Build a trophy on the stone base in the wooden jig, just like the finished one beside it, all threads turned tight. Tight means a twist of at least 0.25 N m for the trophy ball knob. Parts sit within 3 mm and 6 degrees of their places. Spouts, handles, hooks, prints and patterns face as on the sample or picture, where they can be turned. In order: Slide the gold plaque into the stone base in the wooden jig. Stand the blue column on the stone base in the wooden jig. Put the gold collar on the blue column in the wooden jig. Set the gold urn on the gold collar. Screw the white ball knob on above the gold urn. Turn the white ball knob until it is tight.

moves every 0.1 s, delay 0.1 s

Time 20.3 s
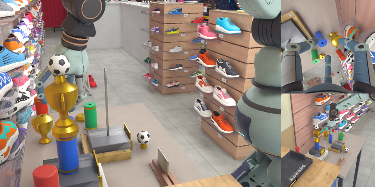C520 R446566426467593515427465559058t500463646i532518646m468518646e534464449

R501505503502517507500
R502505504502517507500
R502505504502517508500
R501505503501516509500
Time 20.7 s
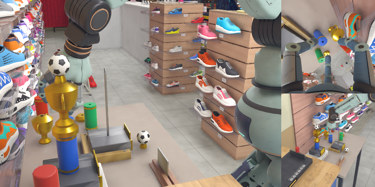C520 R446568429463589527448456573058t500463646i532518646m468518646e533466446

R501506504501516509500
R501507504501516509500
R501507503502514509500
R501506503501512509500
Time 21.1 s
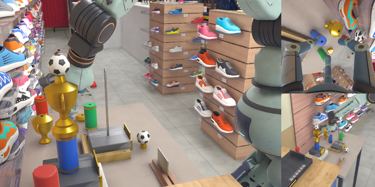C520 R446571430459583538473449582058t500463646i532518646m468518646e532469442

R501505503501509507500
R501503502500506504500
hold
hold
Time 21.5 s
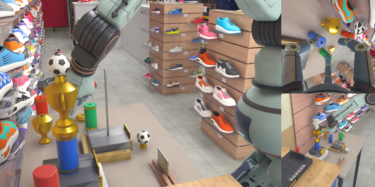C520 R447572432457579543488447584058t500463646i532518646m468518646e532470441

hold
R500504499
R499509499
R498516499501500500500
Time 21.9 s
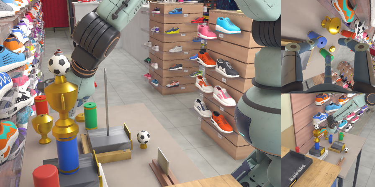C520 R446574431457579543488447584058t500463646i532518646m468518646e531471440

R499521500
R499524500
R500523500
R500518500
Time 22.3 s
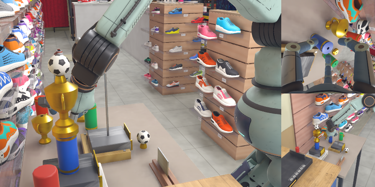C520 R446584431457579544488446583058t500463646i532518646m468518646e527477438

R500511500
hold
R500501500
hold
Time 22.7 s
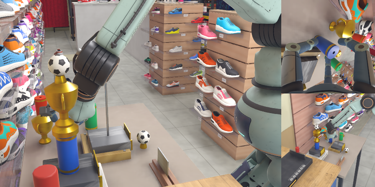C520 R446587431457579544488446583058t500463646i532518646m468518646e527479438

hold
Rt500505500i496498500m504498500
hold
Ri496498500m504498500
Rt500505500i496498500m504498500
Ri496498500m504498500
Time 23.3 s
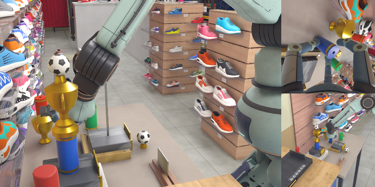C520 R446587431457579544488446583048t500469646i528516646m472516646e526479438

Rt500505500i496497500m504498500
Rt500505500i496497500m504498500
Ri496497500m504498500
Rt500501500i499499500m500499500
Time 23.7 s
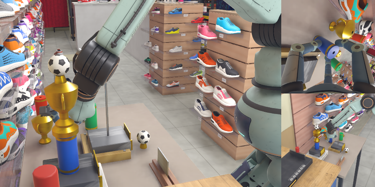C520 R446587431457579544488446583039t500474647i524514647m476515647e527479438

Rt500504498i494496497m506496497
Rt500509497i488493495m512493495
Rt500512495i485491493m515491493
Ri486493494
Rm514492494
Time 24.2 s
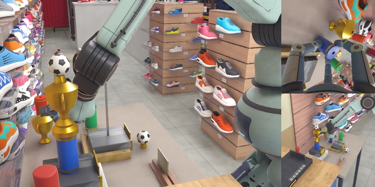C520 R446587431457579544488446584036t500475646i523512646m477513646e527478438

R500498500
R500492500
R500481500500498499500
R500469500499496498500
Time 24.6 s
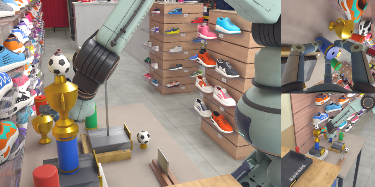C520 R446584431457579544487446583035t500475646i522512645m477513646e528476439

R500460501499494498500
R501454501499492497500
R502450500498490496500
R503450500498490496500
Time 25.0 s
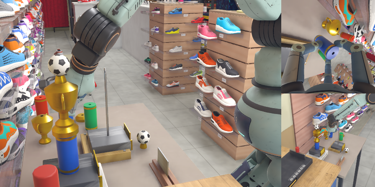C520 R446566431455581538476449582035t500475646i522512645m477513646e536464445

R505450500498489497500
R508450499498489497500
R512451499499489497500
R517453498499489497500
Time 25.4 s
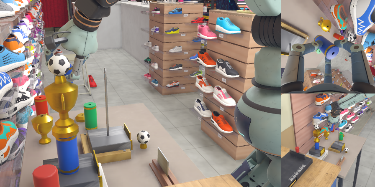C520 R449544431454584528461452579035t500475646i522512645m477513646e547452452

R524458497498489498500
R532465497498490498500
R538475497499491498500
R539487496499492499500
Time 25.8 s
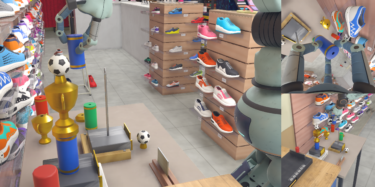C520 R461528429452586518447455572035t500475646i522512645m477513646e562442460

R533496496499494499500
R522500497500496499500i487495495
R512501498
R505501499
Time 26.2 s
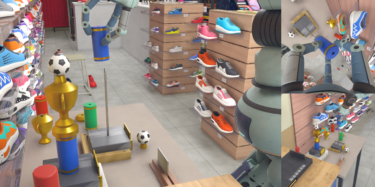C520 R474526428451586514441456568035t500475646i522513645m477513646e570439464

R501501500
hold
hold
R500501499
R501503498501500501500
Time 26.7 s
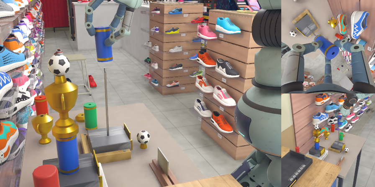C520 R474526427452587514441456568035t500475646i522513645m477513646e570439464

R501504498502500502500
R501505498502500503500
R501505499502500503500
R500506500
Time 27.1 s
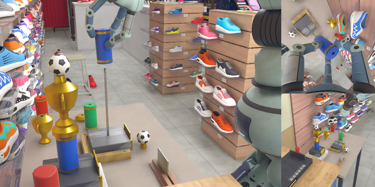C520 R475528427449585516442453567035t500475646i522513645m477513646e570439463

R500505500501500501500
R500505500
R501505500
R500506500
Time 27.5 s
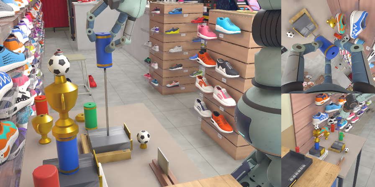C520 R474530427448584517443451566035t500475646i522513645m477513646e569439462

R500506500
R500505500
R500504500
hold
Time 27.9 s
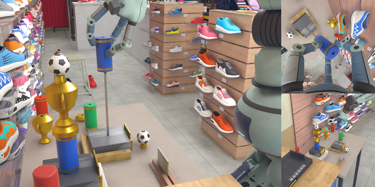C520 R474532427448584517443451566035t500475646i522513645m477513646e568440462

hold
hold
R500504500
R500510500
R500518500
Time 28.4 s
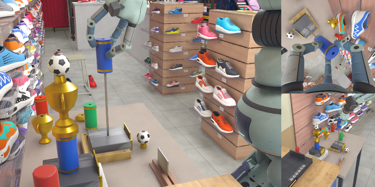C520 R474534427448584517443451566035t500475646i522513645m477513646e567440461

R500526500
R501531500
R501534500
R501534500
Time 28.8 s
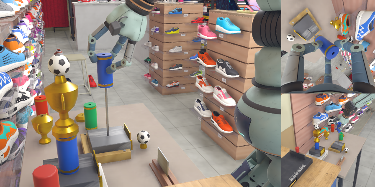C520 R475546427448584517443451566035t500475646i522513645m477513646e562443458

R500534500
R500534500
R501535500
R501535500
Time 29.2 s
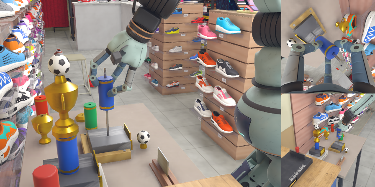C520 R474561427448584517443451566035t500475646i522513645m477513646e554448452

R501532500
R501527500
R501520500i488494496m515493494
R500514500
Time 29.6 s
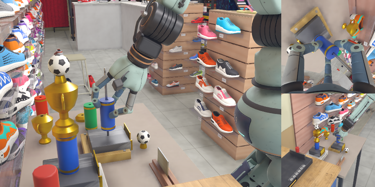C520 R475574427448584517443451566035t500475646i522513645m477513646e548453448

R500509500
hold
hold
hold
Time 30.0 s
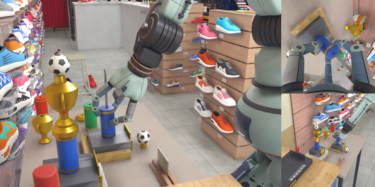C520 R475577427448584517443451566035t500475646i522513646m477514646e546454447

Rt500505498i493497498m508496497
Rt500501500i499500500m501500500
R504495499t500498500i502501500m498501500
R508488498t500496500i503502500m497502500
R515476496500499499500t500488500i509505500m491505500
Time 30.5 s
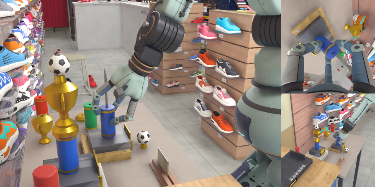C520 R476575426448584517443451566041t500474646i526515646m475515646e548452448

R521465494501498498500t500488500i510506499m490505500
R525458496502495496500t500491500i509506499m493503500
R526455500502493494500i506505499m497501500
R523455509503491492500i501501500
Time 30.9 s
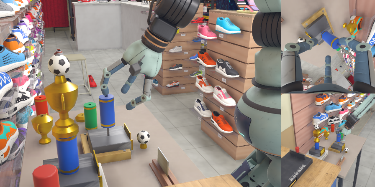C520 R486558424451586515436453561063t500462646i536521646m466519646e563443456

R518458519503490491500i498499501
R506467532503490491500
R494478541503490491500
R481491545503489490500
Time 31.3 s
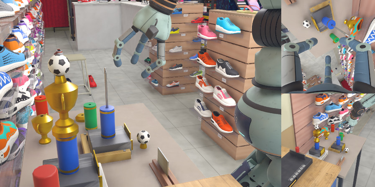C520 R490543437460591512422460548062t500461646i535520647m466519646e575437468

R472502546503488490500
R467511542503487491500
R465516538502486491500
R464520535502486491500
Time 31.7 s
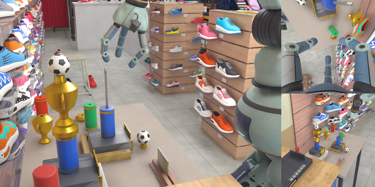C520 R478547455472596508409471531062t500461646i534520647m466519646e565440468

R463524532502486491500
R463528528501486492500
R464532525501487492500
R466537522500487492500
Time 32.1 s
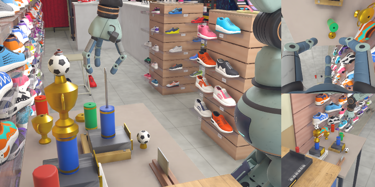C520 R462559468484599505402484511062t500461646i534520647m466519646e545451470

R469540519500487493500
R473543515499488494500
R477546511499489494500
R484546507499490495500
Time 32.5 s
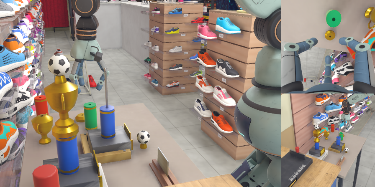C520 R450577475495600501400495493062t500461646i534520647m466519646e526468473

R490544505499491496500
R496531502499494497500
R499520500500497498500
R500509500500499500500
